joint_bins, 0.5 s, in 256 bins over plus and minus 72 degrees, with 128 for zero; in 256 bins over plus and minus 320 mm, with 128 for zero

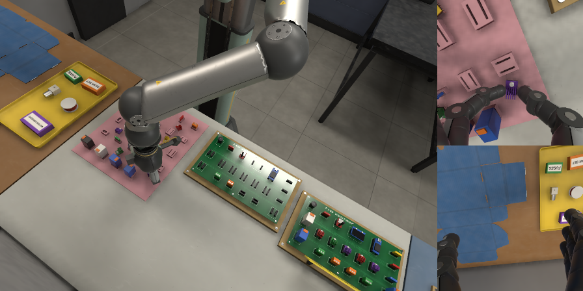R joints -33 137 23 90 -69 37 30, 536 -449 333, 0 0 -100, 0 100 0, 126, tips 0 -75 145, 23 74 147, 0 74 147, -23 74 147. L joints 84 31 -109 77 -66 3 20, 574 198 25, -4 -6 -100, 46 89 -7, 13, tips 0 18 144, 23 -101 130, 0 -13 144, -23 -101 130. Torso joints 779. Base. Camera 795 484 728, -51 -21 -84, -56 82 13

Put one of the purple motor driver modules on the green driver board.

128 128 128 128 128 128 128 255 128 128 128 128 128 128 128 128 128 128 128 128 128 128 128 128 128 128 128 36 128 128 129 128 127 127 128 126 129 128 127 127 128 128 128 128
